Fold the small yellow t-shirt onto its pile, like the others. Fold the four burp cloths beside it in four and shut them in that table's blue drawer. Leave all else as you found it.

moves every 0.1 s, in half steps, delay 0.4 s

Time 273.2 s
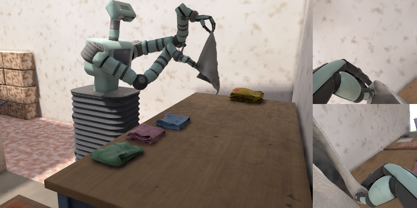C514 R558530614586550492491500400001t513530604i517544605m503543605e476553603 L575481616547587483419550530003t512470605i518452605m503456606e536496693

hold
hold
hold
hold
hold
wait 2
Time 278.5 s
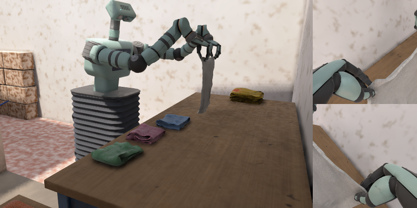C514 R560518575515599501595486471002t513529605i517544605m503543605e476523562 L583518624491593465419514557003t513470605i518453605m503456606e538519709

hold
hold
hold
hold
hold
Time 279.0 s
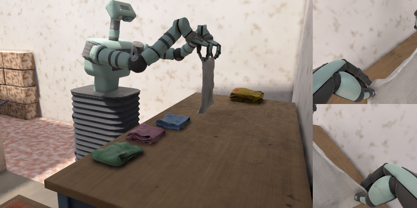C514 R560518575515599501595486471002t513529605i517544605m503543605e476523562 L583518624491593465419514557003t513470605i518453605m503456606e538519709

hold
hold
hold
hold
hold
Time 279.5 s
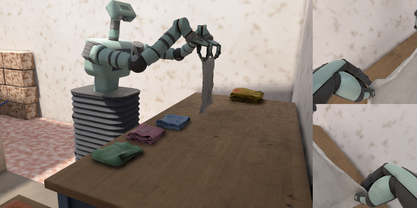C514 R560518575515599501595486471002t513529605i517544605m503543605e476523562 L583518624491593465419514557003t513470605i518453605m503456606e538519709

hold
hold
hold
hold
hold
